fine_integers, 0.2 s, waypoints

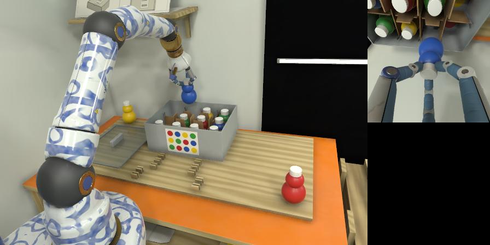R 731 14 257, 48 0 -88, 36 91 20, 26, tips 0 -20 147, 18 11 146, -20 11 146. Base. Camera -252 -432 617, 80 39 -45, 39 -92 -9
73070,1380,25682,5573,25910,1460,2645,0,-2008,14656,1812,1059,14619,-1952,1141,14575,0,0,0

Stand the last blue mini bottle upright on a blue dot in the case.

73054,1357,25720,5474,25945,1470,1188,0,-755,14118,307,173,13892,-475,274,13866,-5,3,0
